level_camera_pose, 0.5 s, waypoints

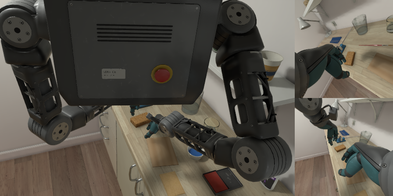R 47 752 825, -48 87 14, 28 -1 96, 33, tips 15 23 124, 21 70 126, 4 70 125, -12 71 122. L -17 770 996, 1 100 0, -28 0 -96, 34, tips 15 -22 125, 21 -71 125, 4 -72 125, -12 -72 122. Base. Camera 958, 3 57 82, 100 -6 0
R512688456452587514528499596033t500500500i500500500m500500500r500500500 L496693499501600500472500404034t500500500i500500500m500500500r500500500 B500500500

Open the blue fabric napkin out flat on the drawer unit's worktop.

R512688456453587514528499596033 L496692499501600500472500404034i500500501 B641540387
